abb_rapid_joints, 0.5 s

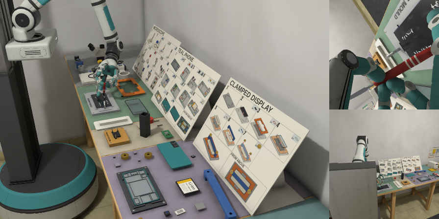R joints 6 45 120 -71 63 58, 417 -252 101, -25 -82 -52, 96 -16 -22, 6, tips 0 -12 131, 90 -29 145, 7 9 132, -6 9 132, -90 -29 145. Torso joints 680. Base. Camera 464 -1791 747, 14 88 -46, 99 -16 -1
MoveAbsJ [6.5,44.6,119.8,-70.8,62.7,57.8], vmax, fine, tool0;
g_MoveTo 6.5;
Set_thumb [0.0,-11.7,131.0];
Set_index [89.5,-29.4,145.0];
Set_middle [6.7,8.6,131.6];
Set_ring [-6.3,9.1,131.6];
Set_little [-89.6,-29.5,145.0];
Set_torso [680.2];
Set_base [0.0,0.0,0.0];

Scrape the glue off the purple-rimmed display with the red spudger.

MoveAbsJ [5.1,43.3,120.9,-69.3,63.2,57.7], vmax, fine, tool0;
g_MoveTo 0.0;
Set_thumb [0.0,1.5,121.7];
Set_index [89.3,-29.4,145.2];
Set_middle [0.6,-7.9,115.6];
Set_ring [-1.3,-5.7,119.4];
Set_little [-89.3,-29.4,145.2];
Set_base [0.1,-0.1,0.0];
